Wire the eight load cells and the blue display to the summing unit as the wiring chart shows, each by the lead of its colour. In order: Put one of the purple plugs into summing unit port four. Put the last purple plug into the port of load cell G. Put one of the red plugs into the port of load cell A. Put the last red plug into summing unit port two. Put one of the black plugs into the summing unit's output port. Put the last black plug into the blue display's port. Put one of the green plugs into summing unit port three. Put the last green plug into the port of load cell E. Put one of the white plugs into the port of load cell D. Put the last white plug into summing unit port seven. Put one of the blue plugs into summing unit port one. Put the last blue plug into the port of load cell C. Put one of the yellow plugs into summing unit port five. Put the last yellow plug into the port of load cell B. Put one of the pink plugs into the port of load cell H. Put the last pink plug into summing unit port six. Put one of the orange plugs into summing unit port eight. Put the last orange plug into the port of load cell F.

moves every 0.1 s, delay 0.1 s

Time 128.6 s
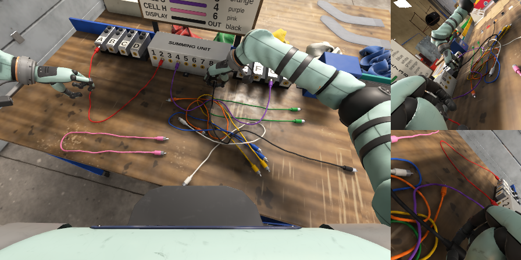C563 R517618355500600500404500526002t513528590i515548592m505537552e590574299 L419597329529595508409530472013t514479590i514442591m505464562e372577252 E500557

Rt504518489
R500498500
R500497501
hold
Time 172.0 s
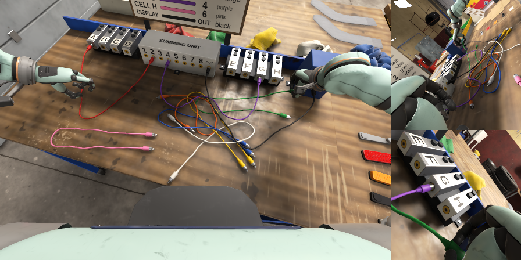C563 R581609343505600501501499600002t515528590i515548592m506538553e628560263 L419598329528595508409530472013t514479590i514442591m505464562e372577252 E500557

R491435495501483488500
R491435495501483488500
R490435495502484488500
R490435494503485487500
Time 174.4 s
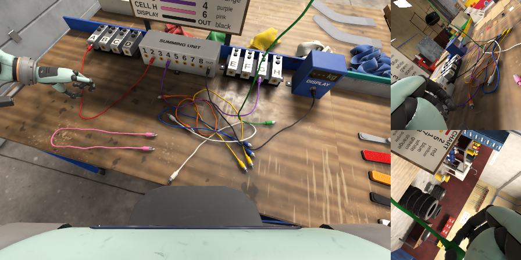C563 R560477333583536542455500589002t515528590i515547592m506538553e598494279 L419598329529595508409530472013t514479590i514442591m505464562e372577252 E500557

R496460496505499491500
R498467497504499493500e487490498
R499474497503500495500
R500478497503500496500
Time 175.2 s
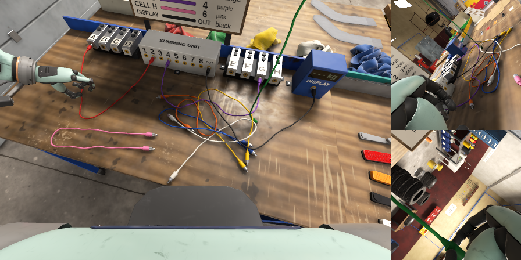C563 R557452332588519544455500589002t515528590i515547592m506538553e586485278 L419598329528595508409530472013t514479590i514442591m505464562e372577252 E500557

R501479498502499497500
R501479498
R501479498502500498500
R502480498502500498500
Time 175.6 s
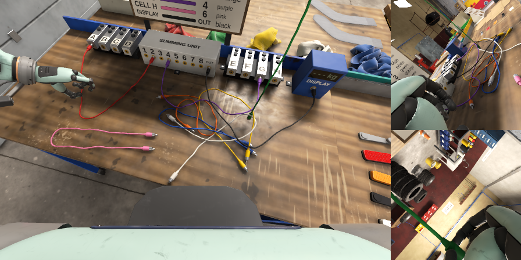C563 R557442332588515545454500589002t515528590i515547592m506538553e581483279 L419598329529595508409530472013t514479590i514442591m505464562e372577252 E500557

R502482498501500497500
R501488498
hold
R502498498501500500500
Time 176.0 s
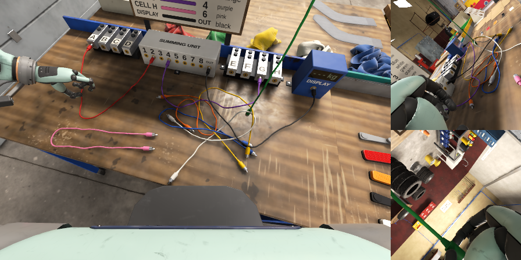C563 R557436332588512545455501589002t515528590i515548592m506538553e576481278 L419598329529595508409530472013t514479590i514442591m505464562e372577252 E500557

hold
hold
hold
hold
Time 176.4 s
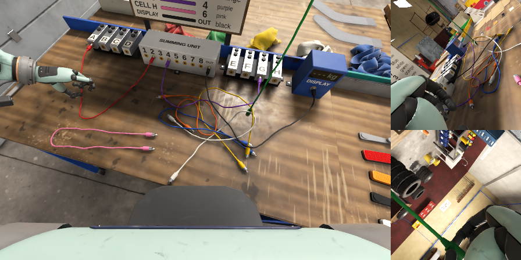C563 R557436332588512545455500589002t515528590i515548592m506538553e576481278 L419598329529595508409530472013t514479590i514442591m505464562e372577252 E500557

hold
hold
hold
hold
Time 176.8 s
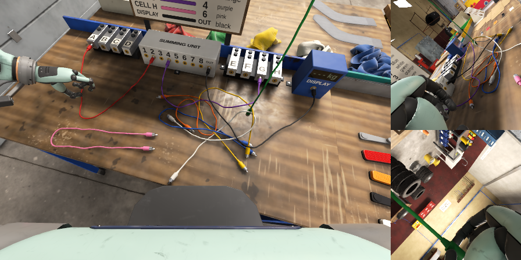C563 R557436332588512545455500589002t515528590i515548592m506538553e577481278 L419598329529595508409530472013t514479590i514442591m505464562e372577252 E500557

hold
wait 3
Rt501519487i505481485
hold
R501499498
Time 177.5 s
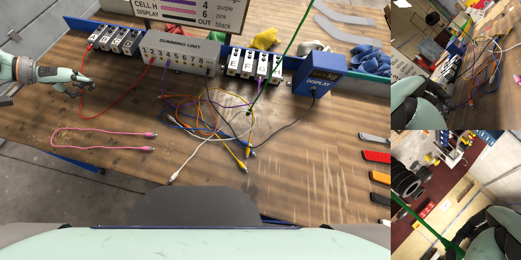C563 R557436332588512545455500589002t515528590i515548592m506538553e577481278 L419598329529595508409530472013t514479590i514442591m505464562e372577252 E500557

R495493496500496500500
R488486494500490500500
R480478491500483500500
R473471489501478500500
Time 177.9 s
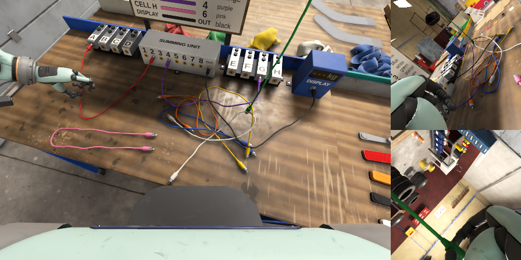C563 R553433331583512554446500584002t515528590i515548592m506538553e575480277 L419598329529595508409530472013t514479590i514442591m505464562e372577252 E500557

R471468489501476500500
R472469489501476500500
R478475491501481500500
R485482494501486500500
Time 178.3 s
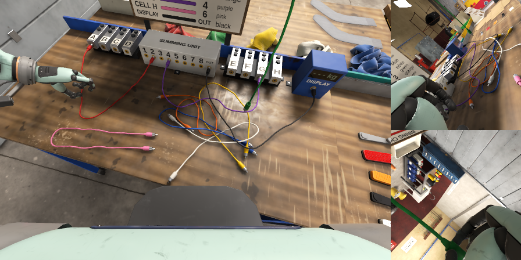C563 R539420328560512579420500560002t515528590i515548592m506538553e566475273 L420598330529595508409530472013t514479590i514442591m505464562e372577252 E500557

R493490497501492500500
R499496498
hold
hold
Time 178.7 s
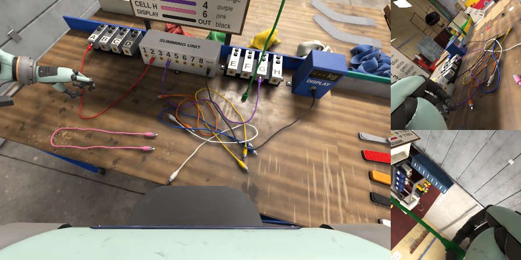C563 R536417327552512585415500552002t514528590i515548592m506538553e563474271 L420598330529595508409530472013t514479590i514442591m505464562e372577252 E500557

hold
hold
hold
R503499498
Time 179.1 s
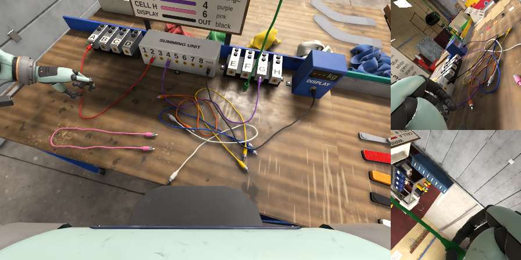C563 R536417327552512585415499552002t514528590i515548592m506538553e563474271 L420598329529595508409530472013t514479590i514442591m505464562e372577252 E500557

hold
hold
Rt501519489
hold
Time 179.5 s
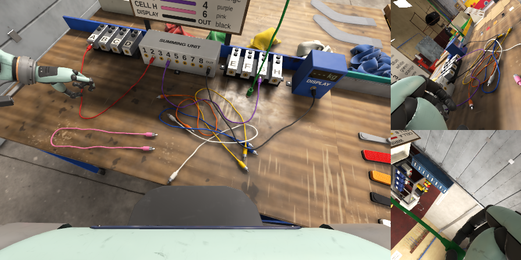C563 R536417327552512585415499552002t514528590i515548592m506538553e563474271 L420598329529595508409530472013t514479590i514442591m505464562e372577252 E500557

hold
hold
hold
hold
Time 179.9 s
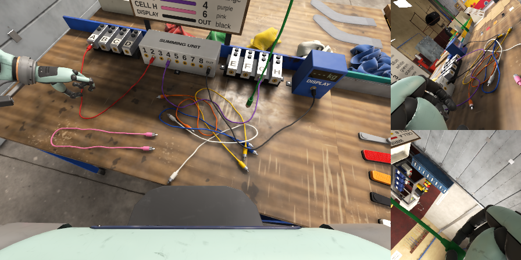C563 R536417327552512585415499553002t514528590i515548592m506538553e563474271 L420598329529595508409530472013t514479590i514442591m505464562e372577252 E500557

hold
hold
hold
hold
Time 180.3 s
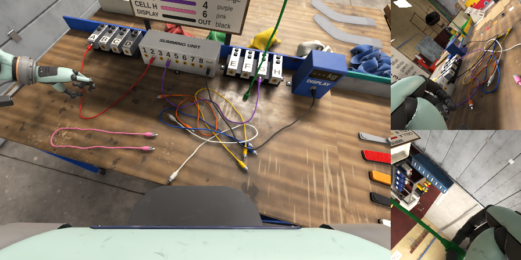C563 R536417327552512585415499553002t514528590i515548592m506538553e563474271 L420598329529595508409530472013t514479590i514442591m505464562e372577252 E500557

hold
hold
hold
hold
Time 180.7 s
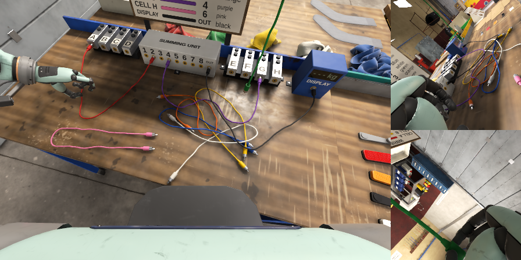C563 R536417327552512585415499553002t514528590i515548592m506538553e563474271 L420598329529595508409530472013t514479590i514442591m505464562e372577252 E500557

hold
hold
hold
hold
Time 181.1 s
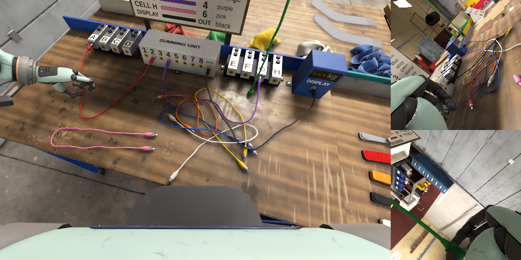C563 R536417327552512585415499553002t514528590i515548592m506538553e563474271 L420598329529595508409530472013t514479590i514442591m505464562e372577252 E500557

hold
hold
hold
hold
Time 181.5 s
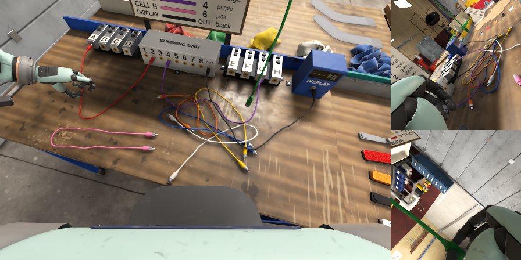C563 R536417327552512585415499553002t514528590i515548592m506538553e563474271 L420598329529595508409530472013t514479590i514442591m505464562e372577252 E500557

hold
hold
hold
hold
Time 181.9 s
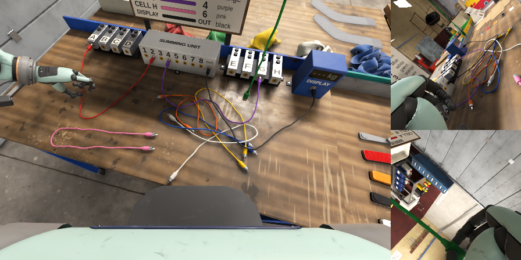C563 R536417327552512585415499553002t514528590i515548592m506538553e563474271 L420598329529595508409530472013t514479590i514442591m505464562e372577252 E500557

hold
hold
hold
hold
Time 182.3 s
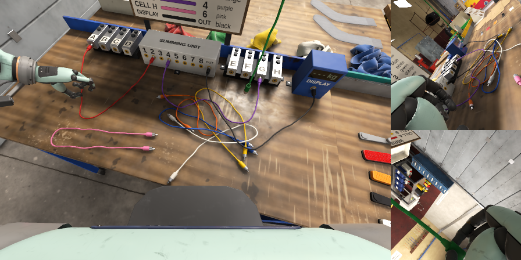C563 R536417327552512585415499553002t514528590i515548592m506538553e563474271 L420598329529595508409530472013t514479590i514442591m505464562e372577252 E500557

hold
hold
hold
hold
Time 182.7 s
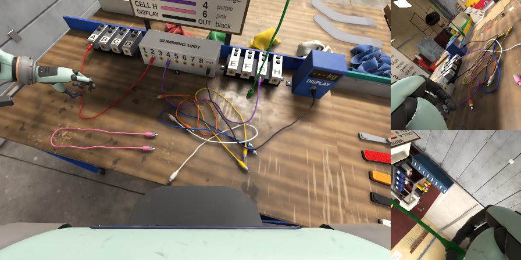C563 R536417327552512585415499553002t514528590i515548592m506538553e563474271 L420598329529595508409530472013t514479590i514442591m505464562e372577252 E500557

hold
hold
hold
hold
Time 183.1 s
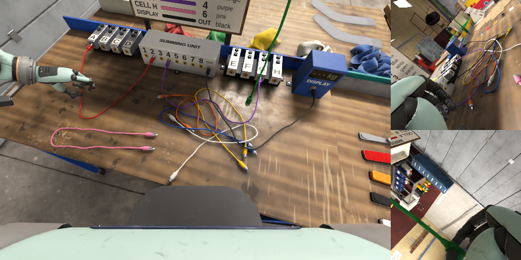C563 R536417327552512585415499553002t514528590i515548592m506538553e563474271 L420598329529595508409530472013t514479590i514442591m505464562e372577252 E500557

hold
hold
hold
hold
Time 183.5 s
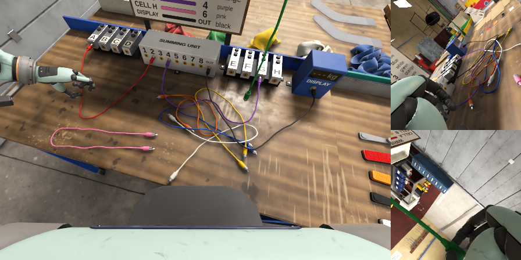C563 R536417327552512585415499553002t514528590i515548592m506538553e563474271 L420598329529595508409530472013t514479590i514442591m505464562e372577252 E500557

hold
hold
hold
hold
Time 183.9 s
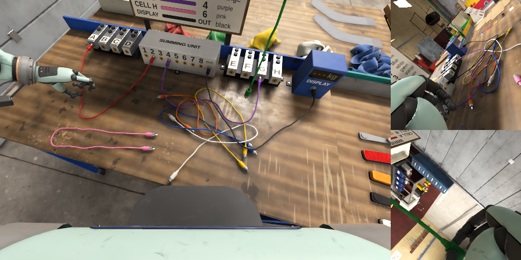C563 R536417327552512585415499553002t514528590i515548592m506538553e563474271 L420598329529595508409530472013t514479590i514442591m505464562e372577252 E500557

B500502499
B501508497
B503517494
B506526490
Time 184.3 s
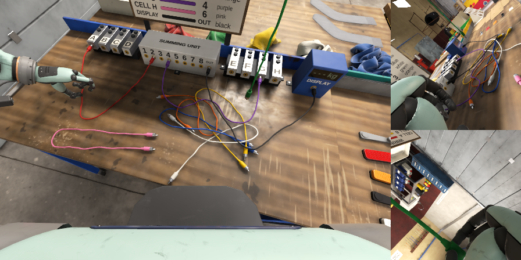C563 R536417327552512585415499552002t514528590i515548592m506538553e562474271 L419597330528596509409529472013t514479590i514442591m505464562e371577252 E500557

B508535487
B509543484
B510550482
B512556479
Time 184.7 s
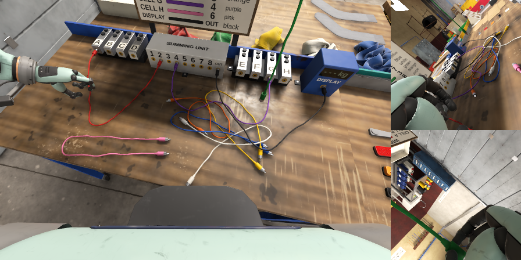C563 R536417328552512585415499552002t514528590i515548592m506538553e564474271 L419598330528596508409530472013t514479590i514442591m505464562e374577251 E500557

B513560477
B514564476
B515566476
B515566476
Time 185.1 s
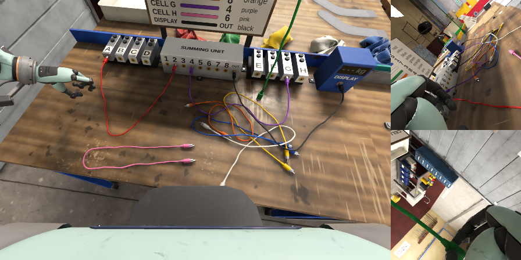C563 R536417327552512585415499552002t514528590i515548592m506538553e566474271 L419597330528596509409530472013t514479590i514442591m505464562e375577251 E500557

B514566475
B514564476
B513560478
B512555480
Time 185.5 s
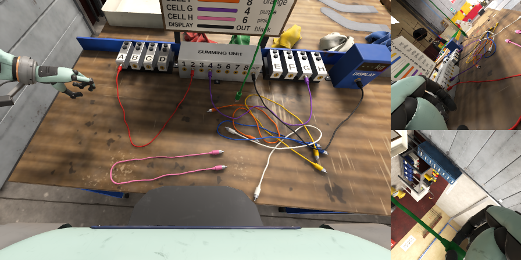C563 R536417327552512585415500552002t514528590i515548592m506538553e567474271 L420598330529595508409530472013t514479590i514442591m505464562e376577251 E500557

B511549481
R505499498 B509542484
B507534487
B505526491
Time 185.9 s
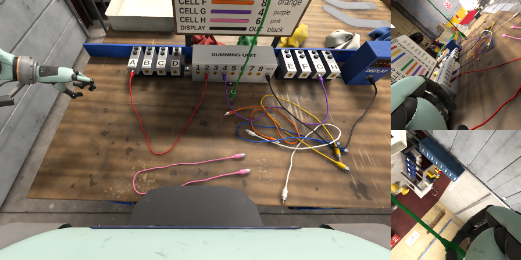C563 R536417327552512585415500553002t514528590i515548592m506538553e566474270 L420598329529595508409530472013t514479590i514442591m505464562e375577251 E500557

B503517494
hold
hold
hold
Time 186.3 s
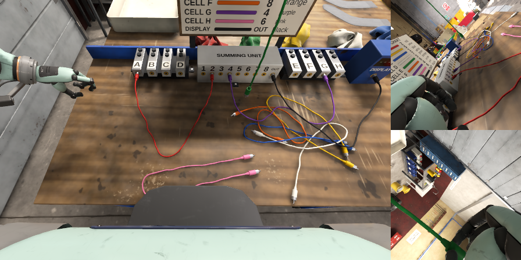C563 R537416327552512585415500553002t514528590i515548592m506538553e565474270 L421598329529595508409530472013t514479590i514442591m505464562e374577252 E500557

hold
hold
hold
hold
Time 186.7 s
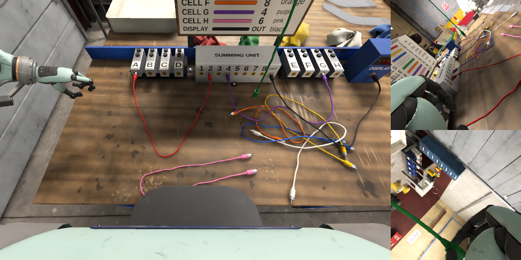C563 R536417327552512585415499552002t514528590i515548592m506538553e563474271 L419598330528595508409530472013t514479590i514442591m505464562e372577252 E500557

hold
hold
hold
hold
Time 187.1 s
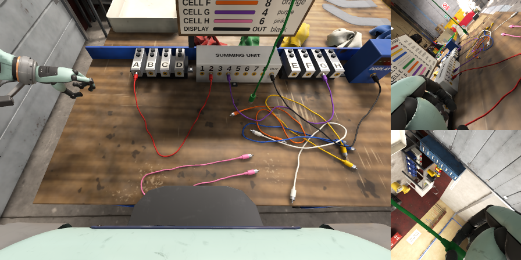C563 R536417327552512585415499553002t514528590i515548592m506538553e563474271 L420598329529595508409530472013t514479590i514442591m505464562e372577252 E500557

hold
hold
hold
R508500498
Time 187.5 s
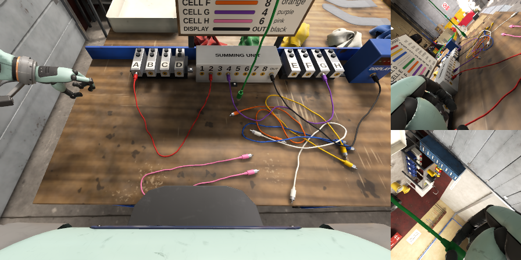C563 R536417327552512585415500553002t514528590i515548592m506538553e563474271 L419598329529595508409530472013t514479590i514442591m505464562e372577252 E500557

R516501498
R524503498
R527504498
R529504498
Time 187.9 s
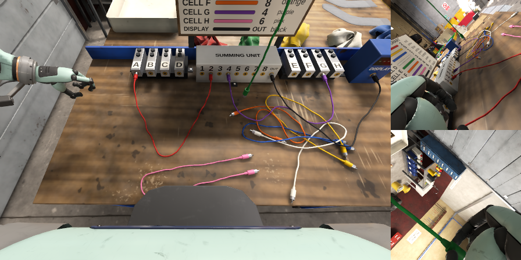C563 R543418327552512585415499552002t514528590i515548592m506538553e568475272 L420598330529595508409530472013t514479590i514442591m505464562e372577252 E500557

R529504498
R531504498
R534505498
R541506498
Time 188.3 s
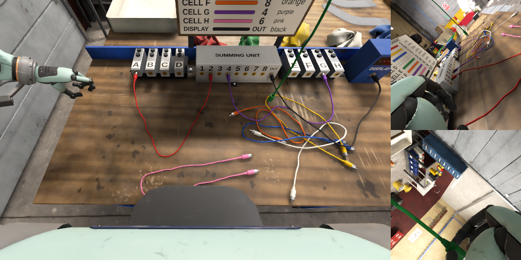C563 R555420327552511585415499552002t514528590i515548592m506538553e578479274 L419598329529595508409530472013t514479590i514442591m505464562e372577252 E500557

R547507498
R552508498
R555509498
R555509498
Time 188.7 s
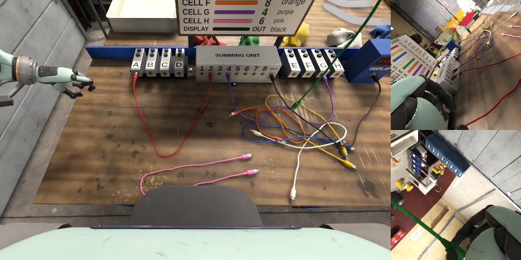C563 R576424327552511585415499552002t514528590i515548592m506538553e590484273 L419598329529595508409530472013t514479590i514442591m505464562e372577252 E500557

R555509498
R555509497
R554509497
R554509498
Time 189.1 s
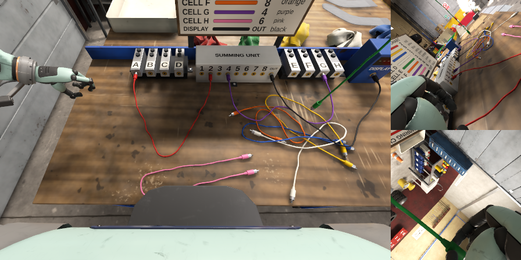C563 R600429326552512585415499552002t514528590i515548592m506538553e602491271 L419598329529595508409530472013t514479590i514442591m505464562e372577252 E500557

R553508498
R547507498
R540506498
R534505498
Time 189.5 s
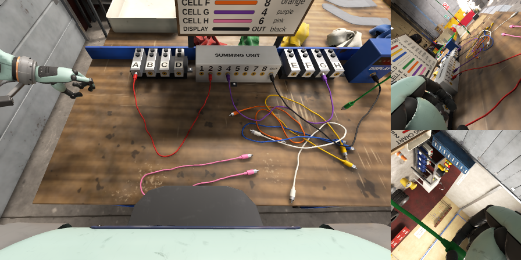C563 R622433326552512585415499552002t513528590i515548592m506538553e607494267 L419598330528595508409530472013t514479590i514442591m505464562e372577252 E500557

R527506498
R517513500
R507521502500501500500e521525497
R497526502
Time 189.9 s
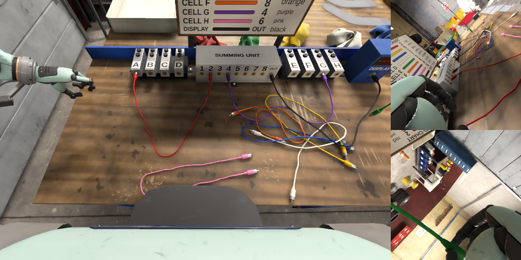C563 R632438327552512585415499552002t513528590i515548592m506538553e611497266 L419598330529595508409530472013t514479590i514442591m505464562e372577252 E500557

R486527502499500501500
R471524500497498501500
R456522498496497502500
R445520497496497502500
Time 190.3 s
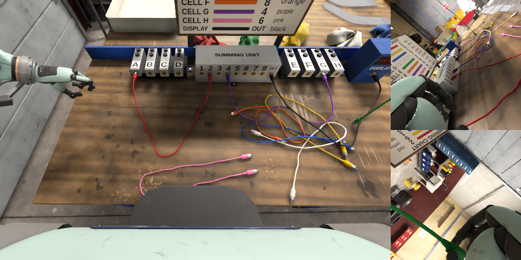C563 R623450328552514584415500553002t513528590i515548592m506538553e620509262 L419597329528596508409530472013t514479590i514442591m505464562e371577252 E500557

R440518497496496503500
R440520497495496503500
R442524497494496503500
R445527498494495503500
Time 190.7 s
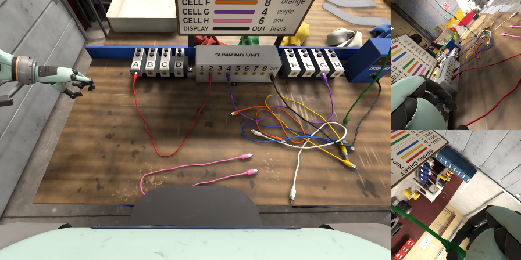C563 R598459327549520585413500550002t513528590i515548592m506538553e623512260 L419597330528595508409530472013t514479590i514442591m505464562e372577252 E500557

R447530499494495503500
R448533499494495504500
R449535499494495504500
R451537500493495504500t504518490i505481484
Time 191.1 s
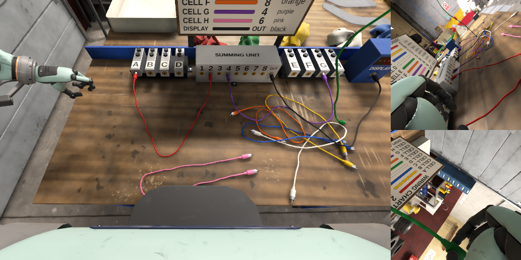C563 R575474327542529586410500545002t513528590i515548592m506538553e622513262 L419597329528596508409530472013t514479590i514442591m505464562e372577252 E500557

R452538501492495504500
R454539501491495504500
R455540502490495504500
R457541503489495504500
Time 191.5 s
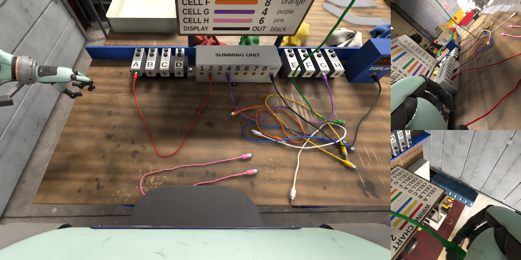C563 R554491328535541584408500539002t514528590i515547592m506538553e619513269 L419597329528596508409530472013t514479590i514442591m505464562e372577252 E500557

R458542503488494505500
R459543504488494505500
R461544505488494504500
R465547504488494504500
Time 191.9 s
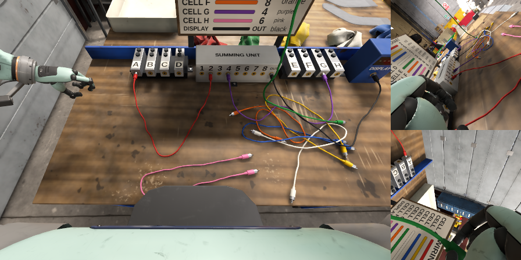C563 R535511330526558577405500532002t514528590i515547592m506538553e613515280 L419597329528596508409530472013t514479590i514442591m505464562e372577252 E500557

R470549504487494504500
R476553504486494504500
R482555504486494504500
R488557504486493504500
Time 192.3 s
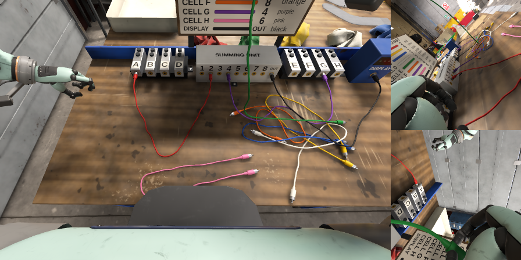C563 R522535332516573566403501524003t514527590i515547592m506538553e607523290 L419597329528595508409530472013t514479590i514442591m505464562e372577252 E500557

R493558504486493504500
R497558505486494503500
R500559506486494502500
R501559507485495501500e498541502
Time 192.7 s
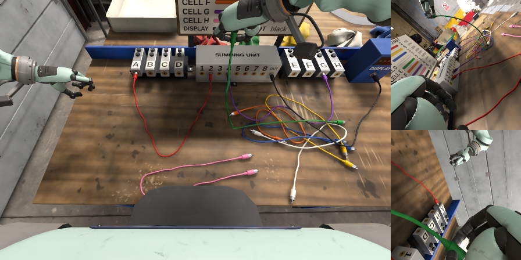C563 R519562334507587549401500514003t514527590i515547592m506538553e607539294 L419597329528595508409530472013t514479590i514442591m505464562e372577252 E500557

R503556509485495500500
R504554511485496499500
R505553513484497498500
R506551515484497498500
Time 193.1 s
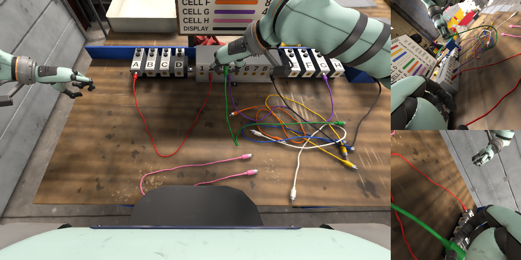C563 R520588338505596528400503507003t514527590i515547592m506538553e606555294 L419597329528595508409530472013t514479590i514442591m505464562e372577252 E500557

R507550516485497497500
R507548517486498497500
R506546518488499497500
R504536517493499498500
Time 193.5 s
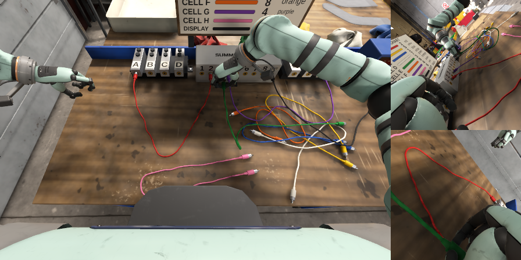C563 R522610345508600505400508502003t514527590i515547592m506538553e598565297 L419597329528596508409530472013t514479590i514442591m505464562e372577252 E500557

R502524514497500499500
R502511508
hold
hold
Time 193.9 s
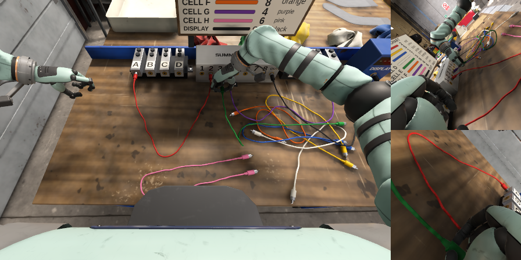C563 R523620350509600499400509501003t514527590i515547592m506538553e592570299 L419597329529595508409530472013t514479590i514442591m505464562e372577251 E500557

hold
hold
hold
R500498500
R500497501
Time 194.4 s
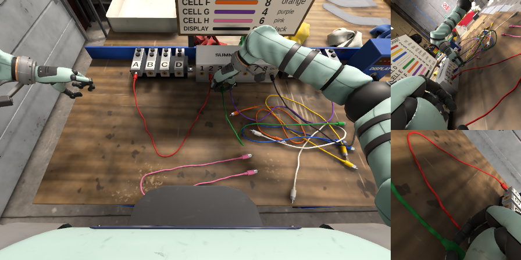C563 R523620350509600500400509501003t514527590i515547592m506538553e592570299 L419597329529595508409530472013t514479590i514442591m505464562e372577252 E500557

hold
R500498500
hold
hold
